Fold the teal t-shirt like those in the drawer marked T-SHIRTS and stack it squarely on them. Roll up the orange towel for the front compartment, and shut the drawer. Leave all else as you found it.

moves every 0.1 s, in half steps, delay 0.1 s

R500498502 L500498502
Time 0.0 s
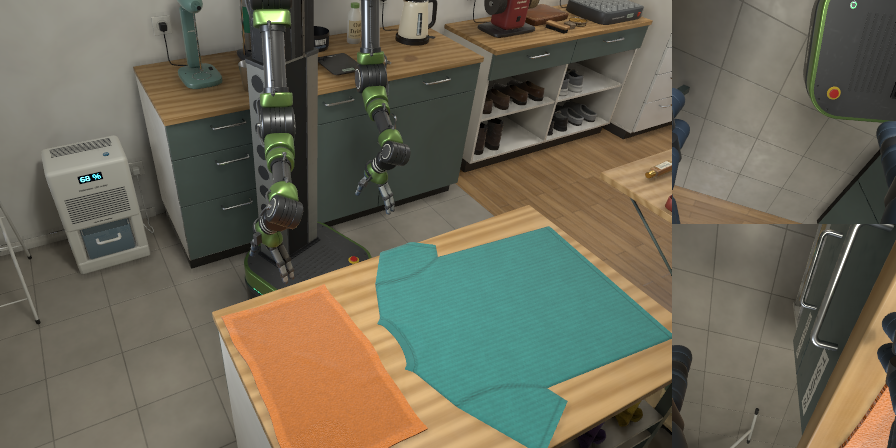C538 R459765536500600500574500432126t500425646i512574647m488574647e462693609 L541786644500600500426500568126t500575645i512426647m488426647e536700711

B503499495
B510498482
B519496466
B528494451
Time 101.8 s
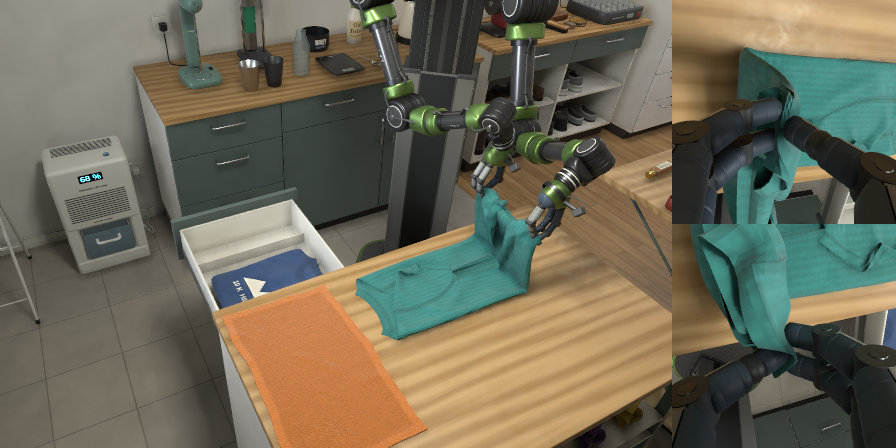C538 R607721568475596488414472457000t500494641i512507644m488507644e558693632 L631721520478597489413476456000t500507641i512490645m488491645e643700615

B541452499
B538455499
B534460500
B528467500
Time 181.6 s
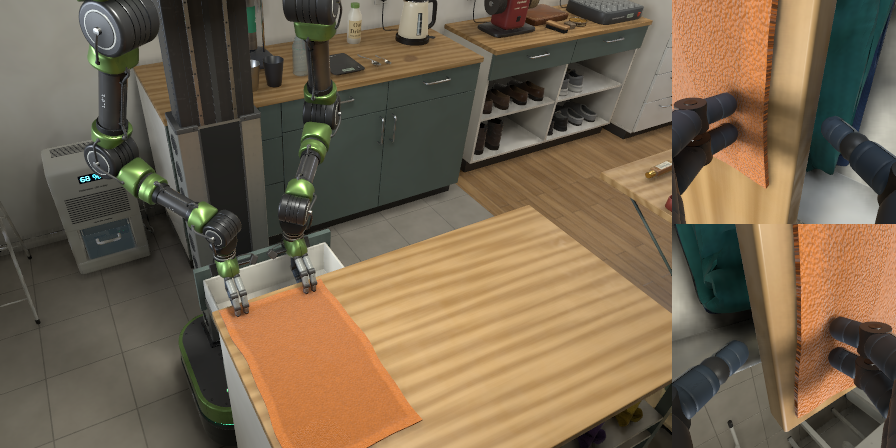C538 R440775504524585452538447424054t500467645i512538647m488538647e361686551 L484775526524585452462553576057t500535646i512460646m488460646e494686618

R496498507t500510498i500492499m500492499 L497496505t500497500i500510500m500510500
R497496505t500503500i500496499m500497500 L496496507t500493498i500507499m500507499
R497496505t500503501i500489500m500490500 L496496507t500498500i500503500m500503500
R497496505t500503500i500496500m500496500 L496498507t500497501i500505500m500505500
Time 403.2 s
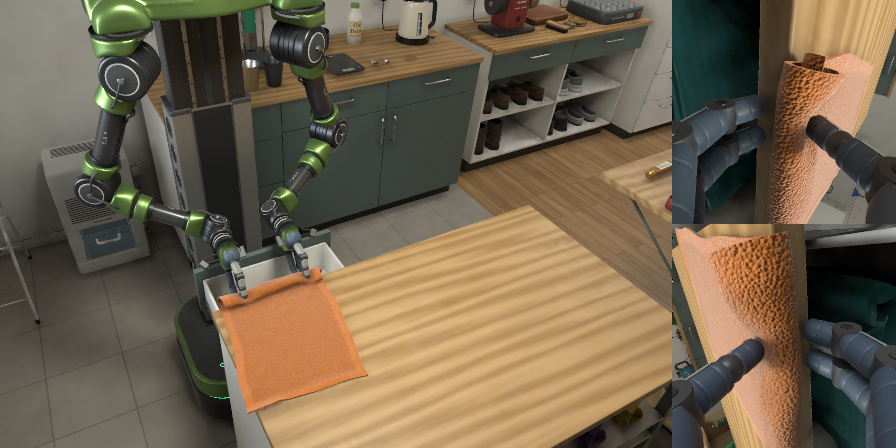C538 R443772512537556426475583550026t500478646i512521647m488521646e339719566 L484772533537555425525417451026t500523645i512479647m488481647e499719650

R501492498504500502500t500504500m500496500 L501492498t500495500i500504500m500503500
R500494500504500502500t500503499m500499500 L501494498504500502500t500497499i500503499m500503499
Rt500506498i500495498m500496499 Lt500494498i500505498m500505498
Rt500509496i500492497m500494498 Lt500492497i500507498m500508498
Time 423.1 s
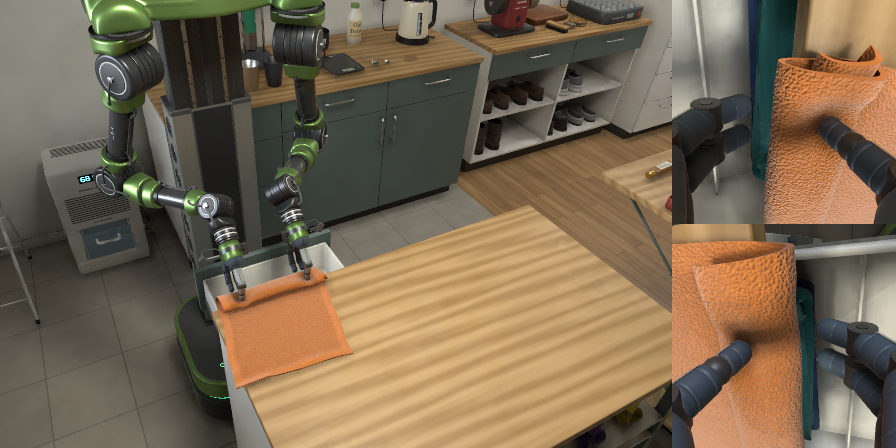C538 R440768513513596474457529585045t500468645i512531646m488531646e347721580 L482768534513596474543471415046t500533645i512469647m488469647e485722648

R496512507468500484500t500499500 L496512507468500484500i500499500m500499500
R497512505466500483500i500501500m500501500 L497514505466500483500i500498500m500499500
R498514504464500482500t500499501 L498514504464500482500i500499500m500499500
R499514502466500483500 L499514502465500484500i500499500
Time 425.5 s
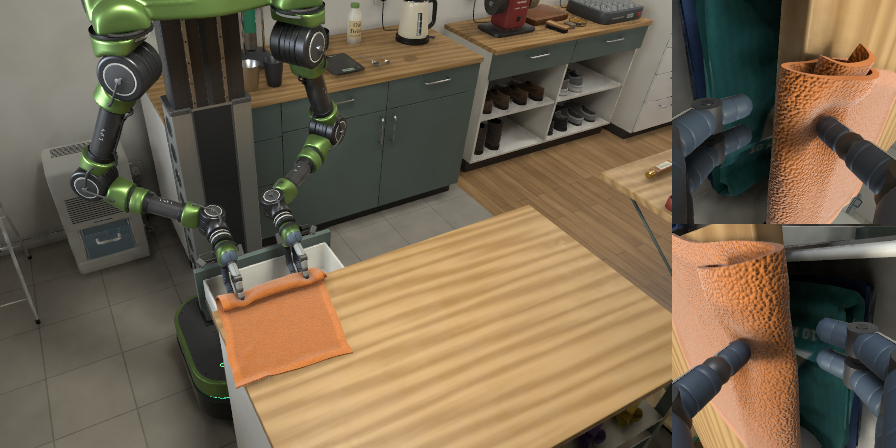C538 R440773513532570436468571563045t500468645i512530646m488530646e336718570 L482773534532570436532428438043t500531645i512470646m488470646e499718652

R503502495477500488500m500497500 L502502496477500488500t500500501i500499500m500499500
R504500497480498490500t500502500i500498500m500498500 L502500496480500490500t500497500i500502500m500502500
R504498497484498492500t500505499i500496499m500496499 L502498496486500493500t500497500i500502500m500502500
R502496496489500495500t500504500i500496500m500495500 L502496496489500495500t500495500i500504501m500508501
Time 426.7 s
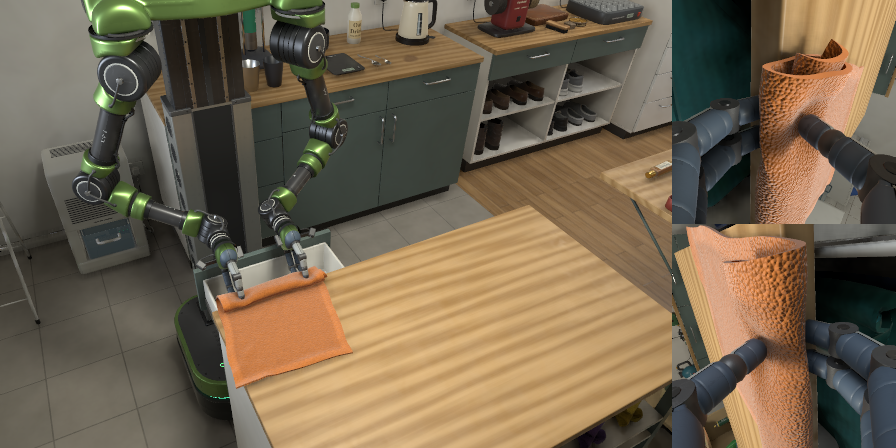C538 R441771511538556426475583550021t500480646i512518647m488518647e337719568 L483771532537555425525417451019t500518646i512482646m488483647e499719649

R500498500502500501500t500506498i500496499m500495499 L500498500502500501500t500492497i500505498m500505498
Rt500509497i500494498m500493498 Lt500491497i500506498m500507498
hold
hold
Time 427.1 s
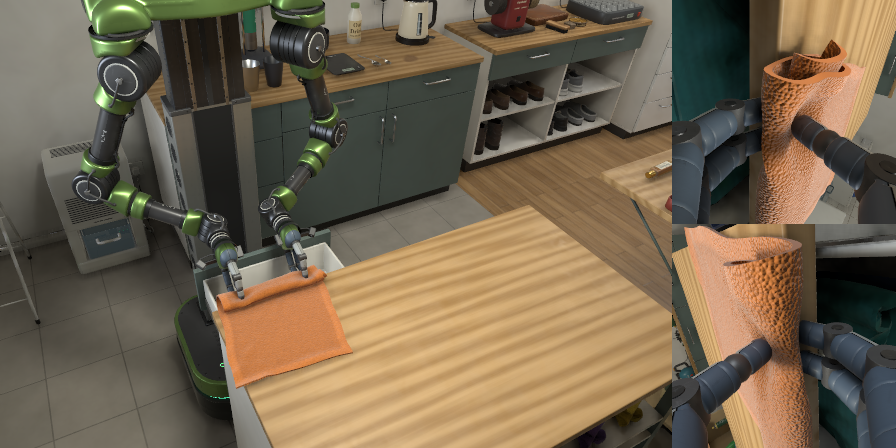C538 R441770510537557427474582551013t500484644i512515646m488513646e337718568 L483770532537556426525417450009t500513644i512486645m488487645e499719650

Rt500506498i500496499m500496499 Lt500496499i500503500
hold
Rm500496499 Lt500495499m500504499
Rt500506498i500496499 Li500503499
Li500504499
Rm500496499 Lt500494498m500505499
hold
Rt500507498
R502496496507500504500i500496499 L502496496507500504500i500504499m500505498
R505488491518500509500 L505488491518500509500
R506480485530500515500 L510480485530500515500
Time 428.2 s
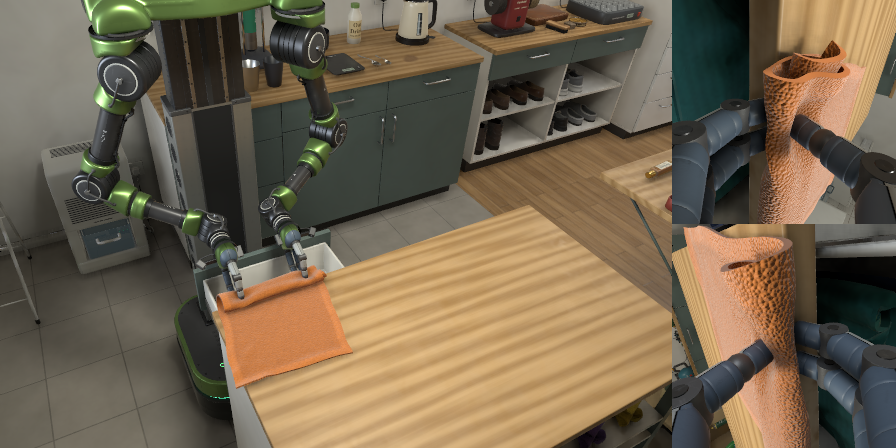C538 R441770510537558427474582551009t500486645i512513646m488511646e337718569 L483770532537557427526418449006t500511644i512488646m488488646e499719650

R509476482536500518500m500495499 L511476483536500518500
R509474482537500519500i500495499 L510474480537500519500t500496499i500503499m500504499
R512474481537500519500m500495498 L508474480537500519500t500495498m500505498
R511478483537500519500t500507498i500495498 L509476478537500519500t500494498i500504498m500506498
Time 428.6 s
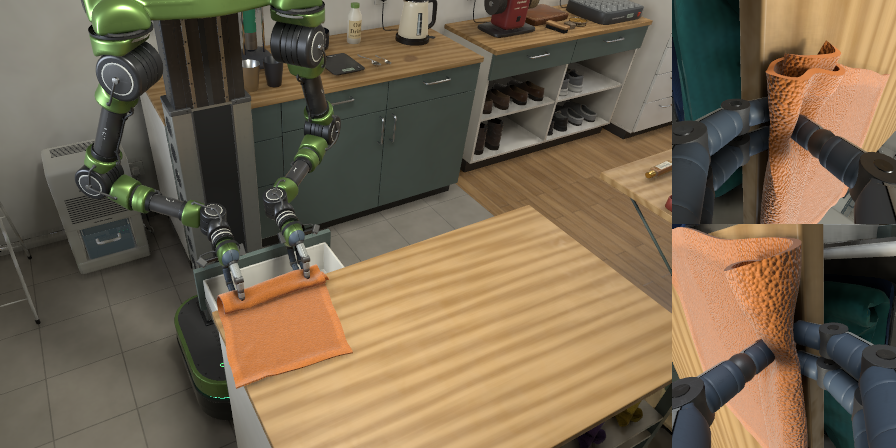C538 R442767508530573439467568566008t500486644i512513646m488511646e338718575 L485768530531573439533432435006t500511644i512488646m488488646e493719653

R511480483538500517500 L508480480537500519500
R511484483538500517500 L509484482537502519500
R508486484541498521500i500494498 L509486482539502520500
R508488484543498522500m500494498 L509488482541502521500
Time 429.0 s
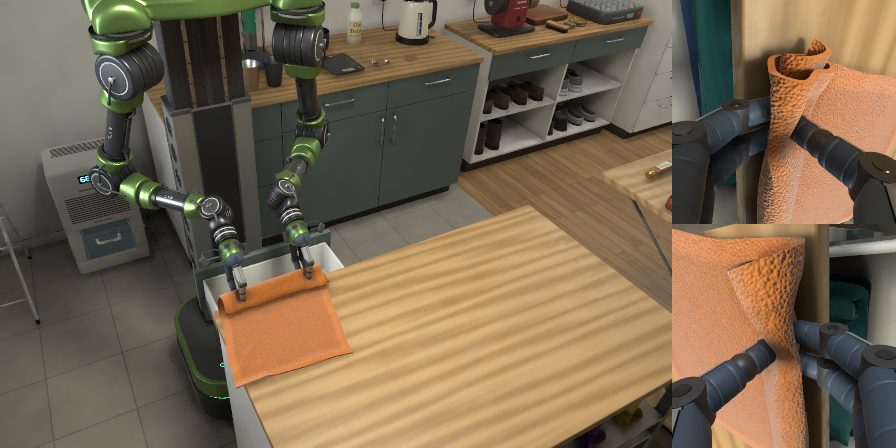C538 R443764505521588457461548579008t500487644i512513646m488511646e346721579 L486765527522587457540451422005t500510644i512488646m488488646e485722649

R509490487543498522500 L506490483543502522500
R509492487543498522500 L506492483545502523500
R509494487543498522500 L506494483545502523500
R509494487545498523500 L506494485545502521500
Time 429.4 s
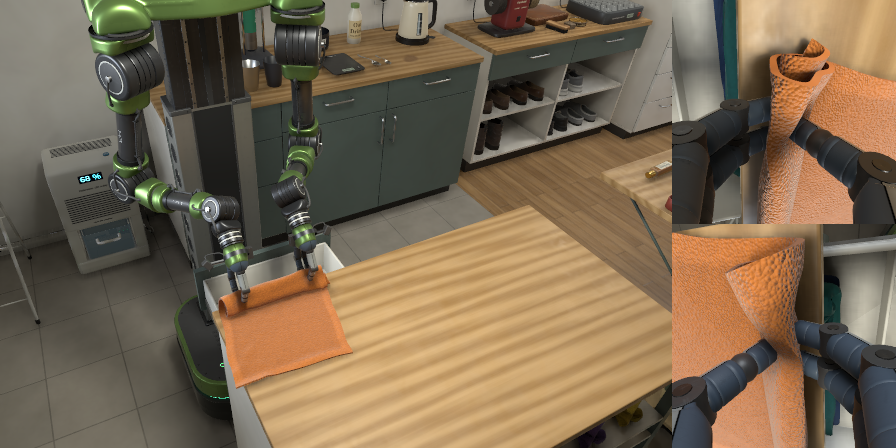C538 R444763503510597479457523587008t500488644i512513646m488512646e360726577 L487763524510597479544476414005t500509644i512487646m488487646e479726636

R508494488545500523500 L506496485544500520500i500505499
R506496488545500523500t500506498 L507496486543500522500
R506498488545500523500 L507498486545500523500
R506498488545500521500 L506498488545500523500
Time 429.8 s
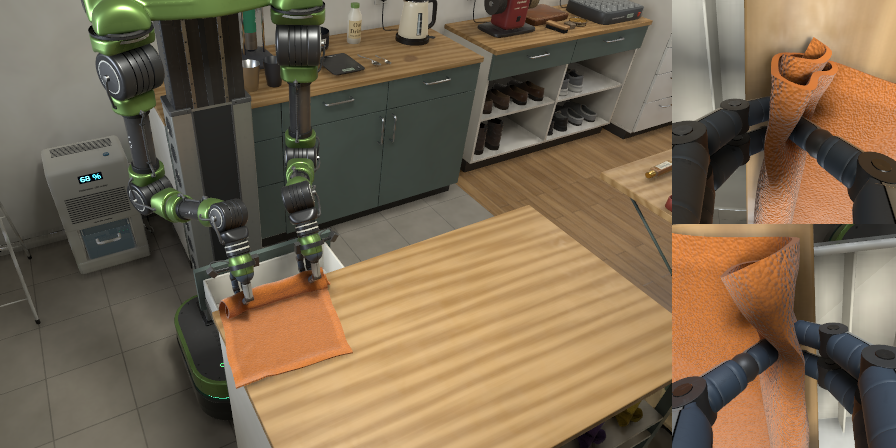C538 R446763501497600504455495589007t500488644i512513646m488512647e375728568 L488763522498600504545504411004t500509644i512487646m488488646e478728619

R505500489545500521500 L506500488545500523500i500506498m500507498
R505500489545500523500 L506502488545500523500
R505502489545500523500 L505502489545500523500
R505504489543500522500 L505502489543502522500t500495498
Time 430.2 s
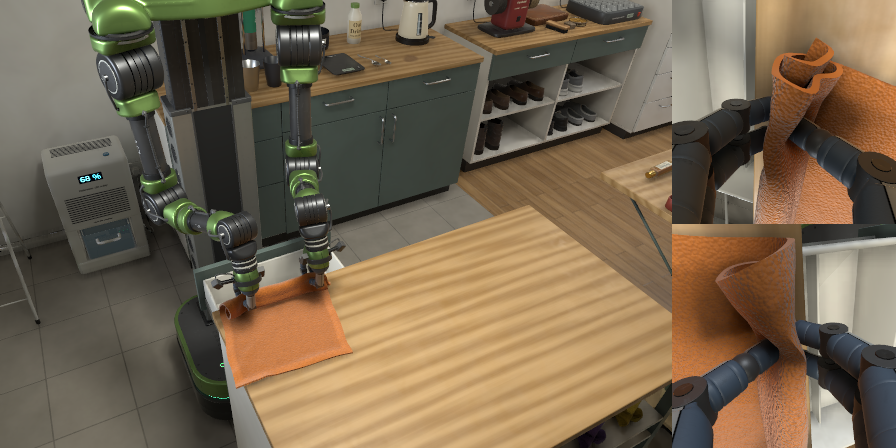C538 R446763500485594530457466584007t500489644i512513647m488512647e388728556 L489763520485594529543533416004t500509644i512488646m488488647e479728601

R505504491539500520500 L505504491539500520500
R504504493536500518500 L505504491536500518500
R503504495534500517500 L503506495535500516500
R503506495532500516500 L503506495534500517500
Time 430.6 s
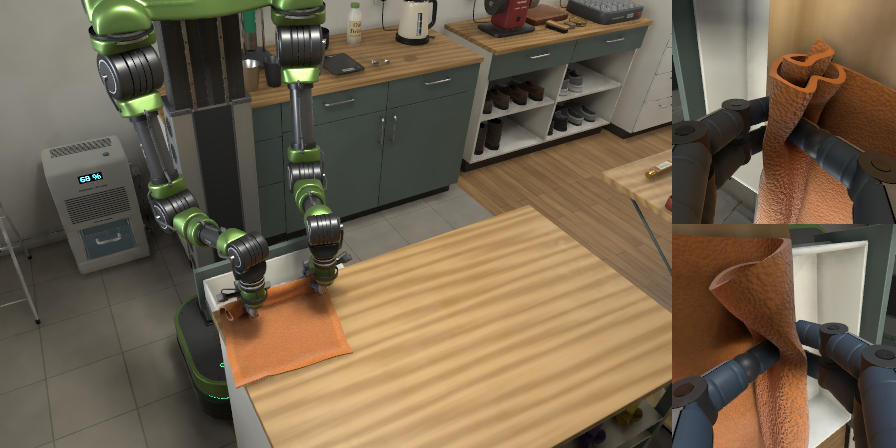C538 R447764498474582551463443573007t500489644i512513647m488512647e397725545 L490764519474582550537557426003t500508643i512488646m488488647e483724587

R503506495532500516500 L505506496532500516500
R502506496532500516500 L503506495532500516500
R502506496534500517500 L503508495532500516500
R501506498527500514500 L502506496527500514500
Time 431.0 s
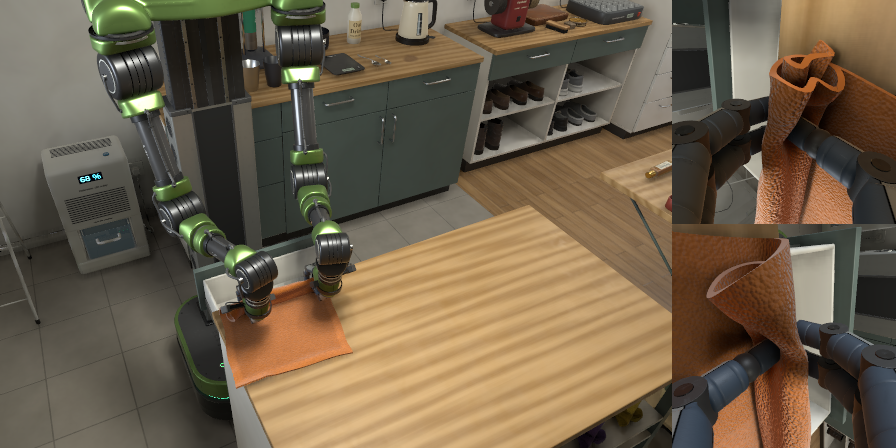C538 R447765498467568565469427561006t500490644i512514647m488513647e404721537 L490765518467568565531573439003t500508643i512488647m488488647e486720577

R500504500518500509500m500492497 L501504498516500508500
L499500502507500504500
hold
hold
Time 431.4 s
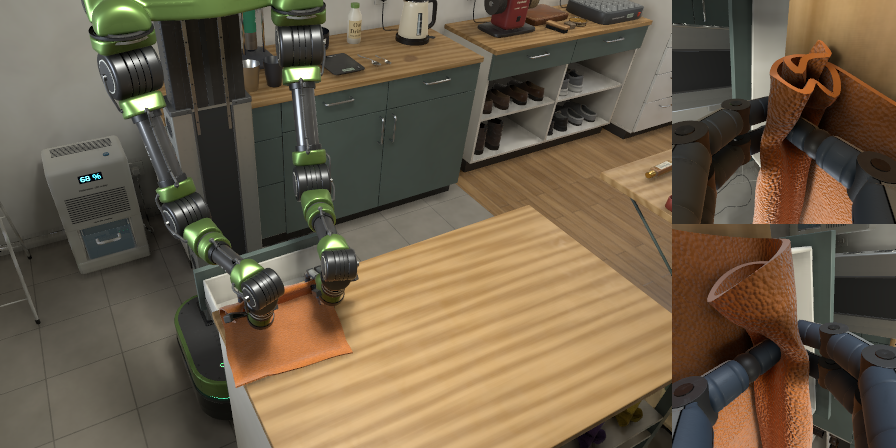C538 R448765497463557573474418551006t500490643i512514647m488513647e408718532 L491765517463558573526582448003t500507643i512488647m488488647e488717570

hold
hold
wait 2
R496498503
hold
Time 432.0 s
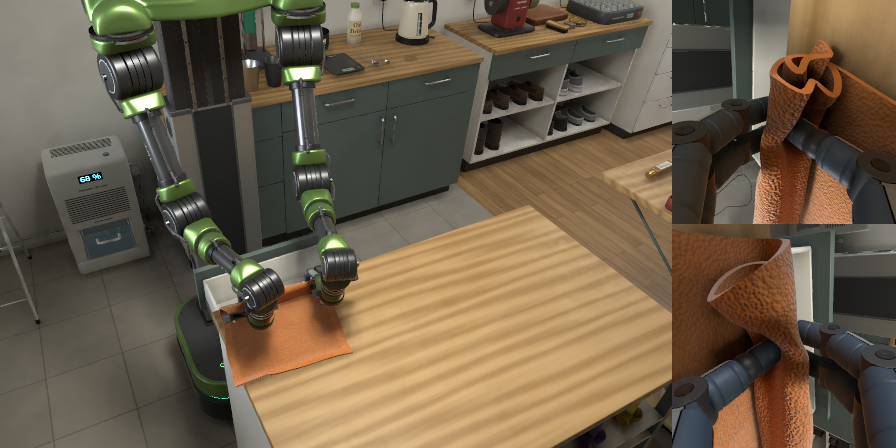C538 R448765497463557573474418551006t500490643i512514647m488513647e408718531 L490765517463558573526582448003t500507643i512488647m488488647e488717570

hold
hold
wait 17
R503498495 L505500496
R506498488 L506498488
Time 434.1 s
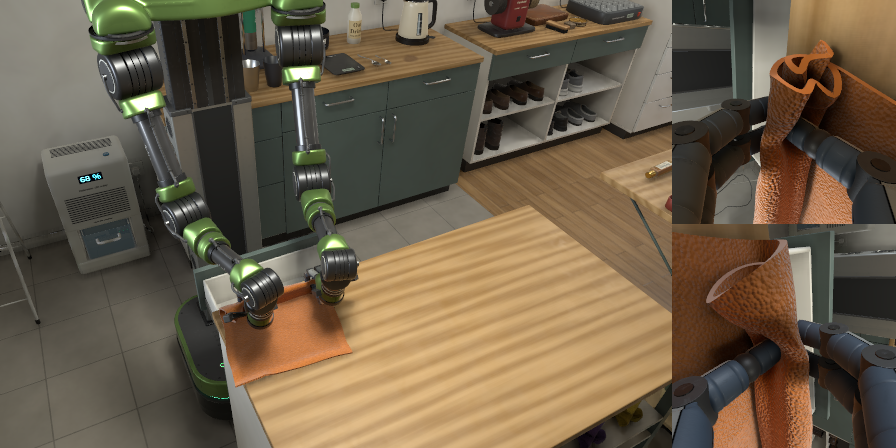C538 R447765497463557573474418551006t500490643i512514647m488513647e407718532 L490765517463558573526582448003t500507643i512488647m488488647e488717570

R508498484 L510498480
R509500482 L510498480
R509498482 L510498480
R508498484i500493497 L508498484
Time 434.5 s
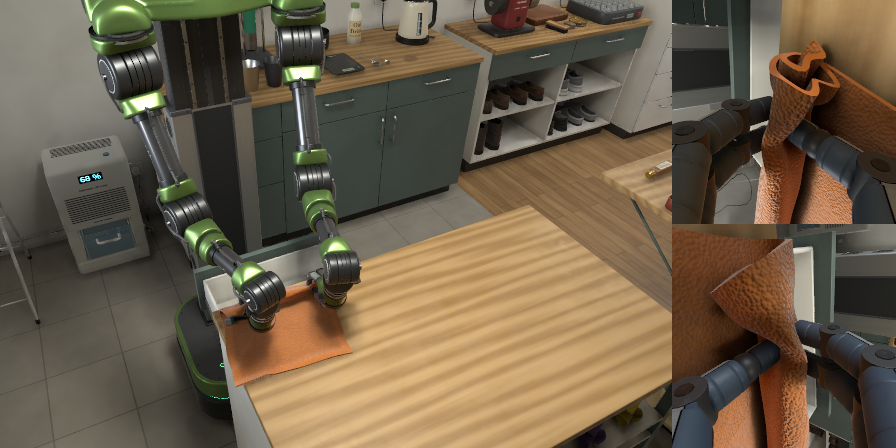C538 R449765495463557573474418551006t500490644i512514647m488513647e409717529 L492765514463557573526582449003t500508643i512488647m488488647e489715567

R506498488 L507498486
R505498489496500498500 L506498488498500499500t500496499m500507497
R505496491488500494500 L505496491489500495500t500498500i500505498m500506498
R504494493479500489500 L504496493479500489500t500504501i500500499m500501499
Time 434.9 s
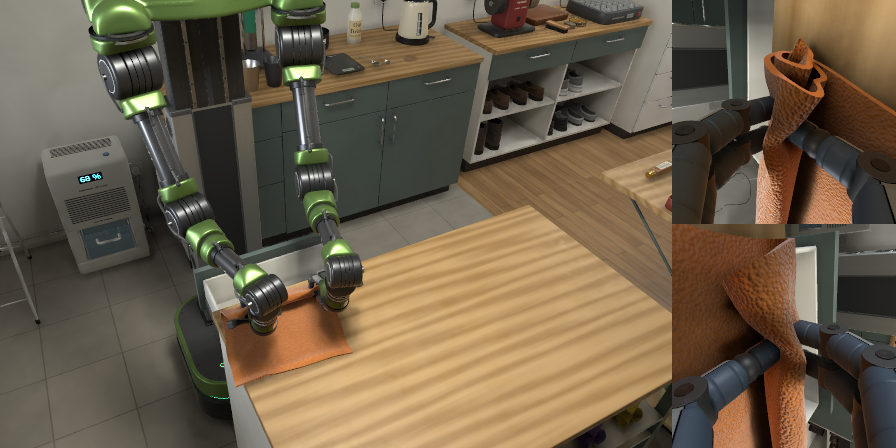C538 R450765492463558573474418551006t500489644i512513647m488512647e411715527 L493765511463558573526582448003t500508643i512488647m488488647e490713564

R502494496470500485500t500502499i500495498m500495497 L502494496470500485500t500507502i500498500m500497500
R501492498466500483500t500497501i500500499m500501499 L501494498466500483500t500508502i500496501m500496500
R501494498466500483500t500492501i500505500m500506499 L501494498464500482500t500510502i500494501m500493500
R502496496466500483500t500493501m500505500 L502494496466500483500t500506500i500496500m500496499
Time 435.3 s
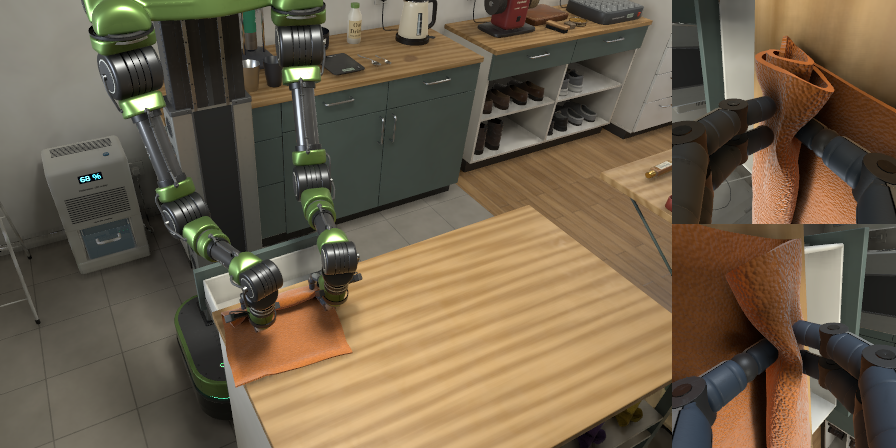C538 R451764491469572562467430564010t500487645i512514646m488513646e407719532 L494765510469572562532569436013t500515645i512485647m488485647e488717570

R504498493470500485500t500491501i500507500m500508500 L505496496470500485500t500505500i500495500m500495500
R504498493473500486500m500505500 L504496493473500486500
R505498491477500488500i500504500m500505500 L505498491477500488500t500503500i500496500m500496500
R505498491479500489500t500496500i500504500m500504500 L505498489479500489500t500503500i500496500m500496500
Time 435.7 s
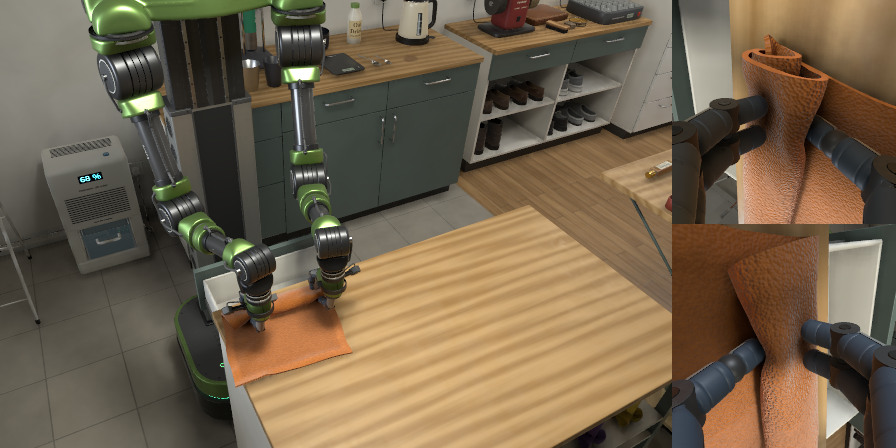C538 R452764489475584548462446575026t500478646i512521646m488521646e402722539 L495764509476584548538554425024t500521646i512480647m488480647e485721578

R505498489479500489500 L505498489479500489500t500504500i500496500m500496500
R505498491477500488500 L505498491477500488500t500502500
R503498495473500486500 L503498495473500486500
R501496498468500484500t500501500 L501496498468500484500i500500499m500501500
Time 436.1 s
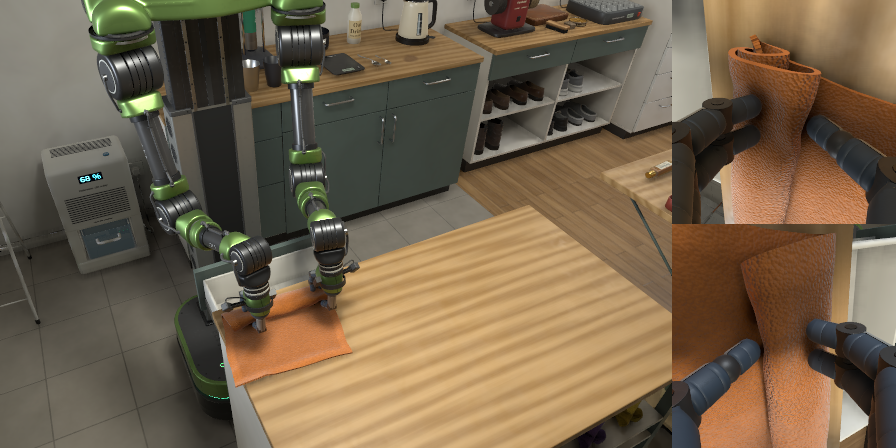C538 R453764487481591537459458581032t500474646i512524646m488524646e399724542 L496764506481591537541541419032t500525646i512476647m488476647e484723583

R500494500464500482500 L500494500464500482500i500501500m500501500
R499492502463500481500 L499492502463500481500t500499500i500501500
R499492502461500480500t500504499i500497500m500497500 L499492502461500480500
R499490502461500480500t500501500i500501500m500501500 L499490502461500480500t500498500i500501500m500501500
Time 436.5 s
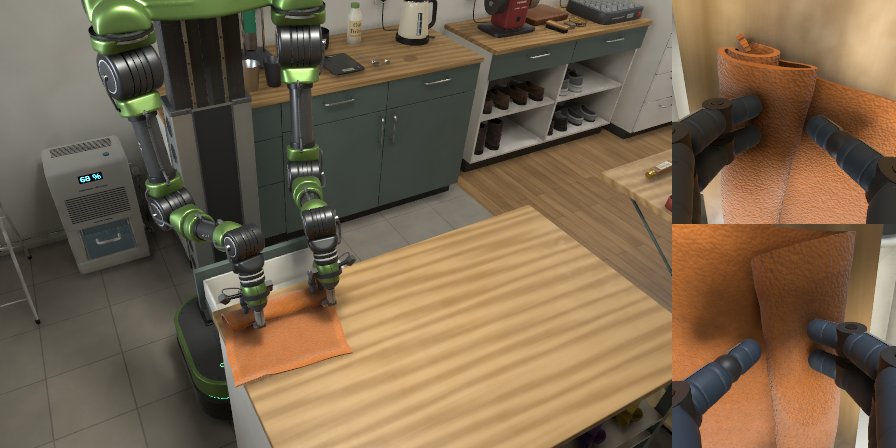C538 R453764486491598518456480587031t500475646i512524646m488524646e393727550 L496764506491598518544520412031t500524646i512476647m488477647e481726593

R499488502461500480500t500504499i500498500m500498500 L499490502460500482500t500499500
R499488502464500482500t500499500i500500501m500499500 L498488504463500484500
R498492504475500487500i500499500m500499500 L498490504473500486500
R498494504486500493500
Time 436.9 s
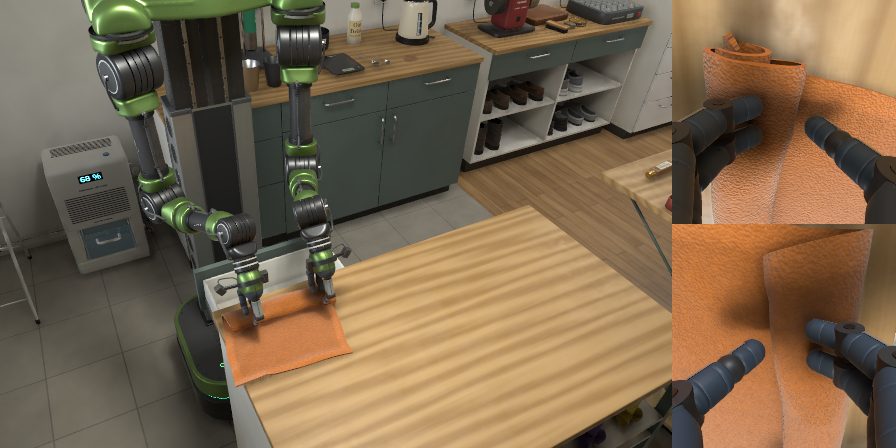C538 R453762486502600497455504589028t500478645i512523647m488523646e384728560 L497762505502600496545496411029t500523646i512477647m488477647e479728605

hold
R500500500 L500500500
hold
hold
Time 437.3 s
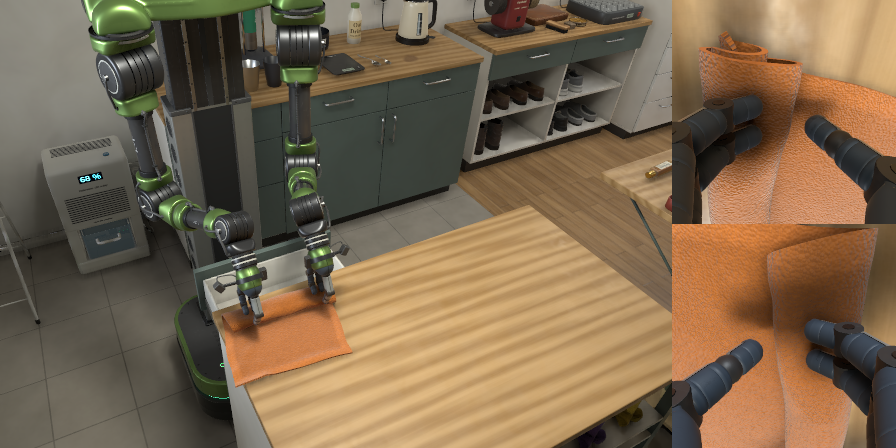C538 R453762486504600493455508589029t500477645i512522646m488522646e382729562 L497762505504600492545491411029t500523646i512477647m488478647e478728609

hold
R499498502493500496500 L499498502493500496500
R501500498484500492500 L501500498484500492500
R502500496479500489500 L502500496479500489500
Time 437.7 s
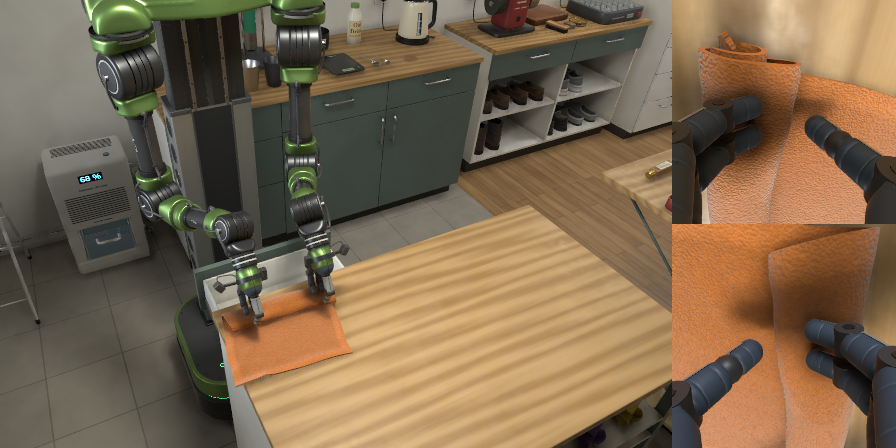C538 R453762486505599491455510589029t500476645i512522646m488522646e381729563 L497762505505599490545489411029t500523646i512477647m488478647e478728609

R503500495477500488500 L503500495476500490500
R504498493479500489500 L504498493478500491500
R505500489480500490500 L505498489482502491500
R507498486484500492500 L508498484484502492500
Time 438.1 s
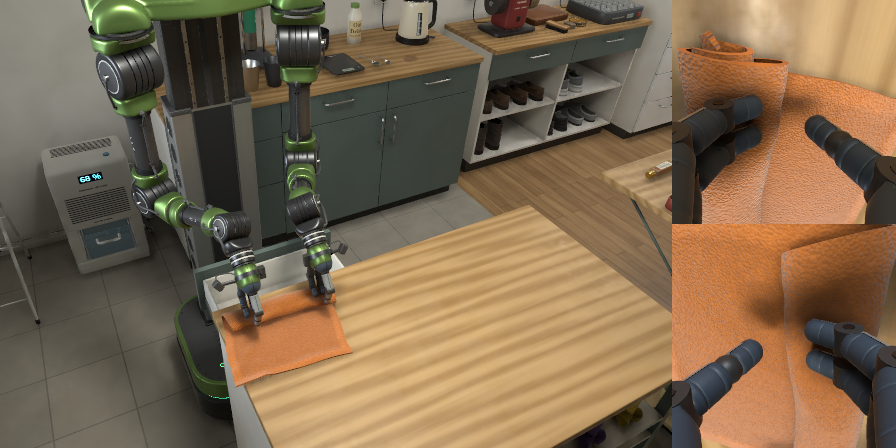C538 R454762484511597478456524587029t500476645i512522646m488523646e377728567 L497762504511597478544475414029t500523646i512477647m488478647e478729615

R508498484486500493500 L509498482484500492500
R508496484486500493500 L509498482486500493500
R508496484486500493500 L509496482486500493500
R508496484486500493500 L509496482488500494500
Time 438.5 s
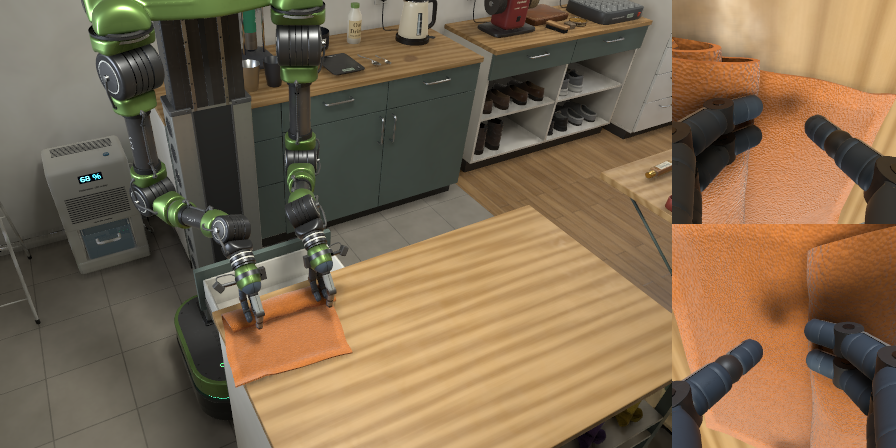C538 R456761481515594470457533584029t500476645i512522646m488522646e375728568 L499762500515594470542466416029t500523646i512477647m488478647e478729617

R508496484488500494500 L509496482488500494500
R508498484488500494500 L509496482488500494500
R508498484489500495500 L509496482488500494500
R508496484489500495500 L508498484489500495500
